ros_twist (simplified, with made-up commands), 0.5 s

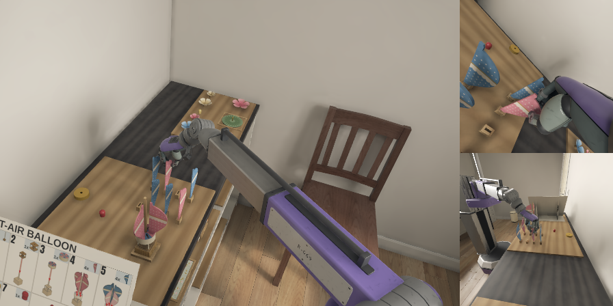R 740 -474 137, 1 -14 -99, 100 3 0, 8, tips 16 38 120, 23 61 123, 6 59 122, -9 31 77, -18 32 69. Base. Camera 320 446 1026, 17 -76 -63, -94 -32 13

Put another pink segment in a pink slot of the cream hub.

twist: {linear: {x: 0.000, y: 0.000, z: 0.000}, angular: {x: 0.00, y: 0.00, z: 0.00}}
gripper: {position: 0.000}
thumb: {thumb_x: 0.001, thumb_y: 0.016, thumb_z: 0.001}
index: {index_x: 0.000, index_y: -0.015, index_z: -0.003}
middle: {middle_x: -0.001, middle_y: -0.016, middle_z: 0.001}
ring: {ring_x: -0.002, ring_y: 0.000, ring_z: 0.001}
little: {little_x: 0.000, little_y: 0.000, little_z: 0.000}
cmd_vel: {linear: {x: 0.000, y: 0.000}, angular: {z: 0.000}}
